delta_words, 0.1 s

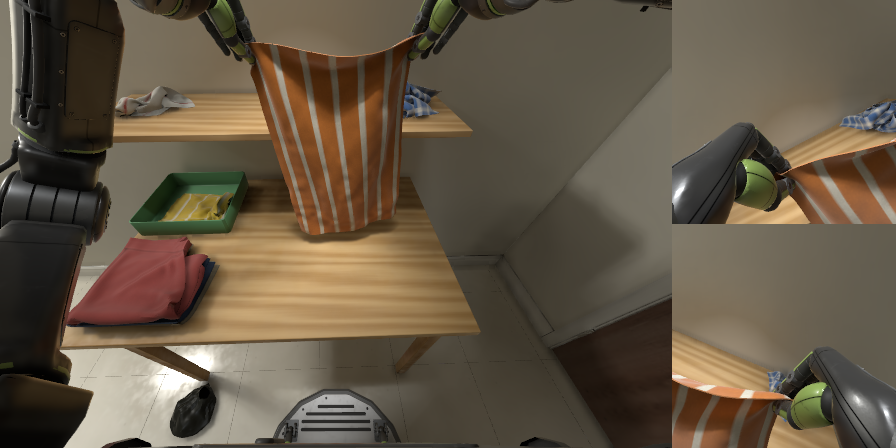R 133 67 487, -35 81 47, 0 -50 86, 0, tips 14 40 125, 22 49 125, 4 47 126, -13 47 122, -28 49 109. L -147 72 486, 26 84 48, 0 50 -87, 0, tips 13 -38 124, 19 -48 125, 4 -46 125, -13 -47 121, -28 -49 110. Base. Head 0 46. Camera 606, 0 72 69, 100 0 0

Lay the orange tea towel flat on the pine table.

R right 2 down 9 away 6 cw 1 tipright 1t503525490i497486494m501493496r500500500l500500500 L left 1 down 4 away 6 tipaway 0t504482494i500512495m501505497r500500500l500500500 B500500500
